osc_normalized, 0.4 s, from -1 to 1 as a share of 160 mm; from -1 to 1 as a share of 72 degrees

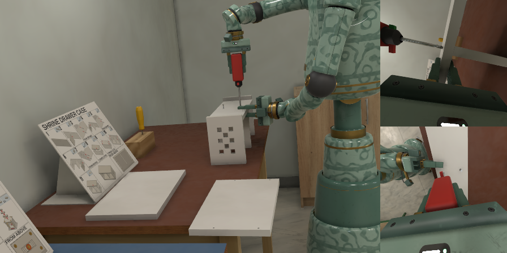R 394 -89 1122, 1 0 -100, 100 -5 1, 42. L 392 -55 962, 95 -33 0, 0 1 -100, 17. Base. Camera 301 1728 1297, 16 -96 -21, -98 -14 -11

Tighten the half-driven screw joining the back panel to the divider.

[0.029, 0.001, 0.187, 0.000, 0.000, 0.000, 0.42, 0.000, 0.000, 0.000, 0.000, 0.000, 0.000, 1.00, 0.000, 0.000, 0.000]
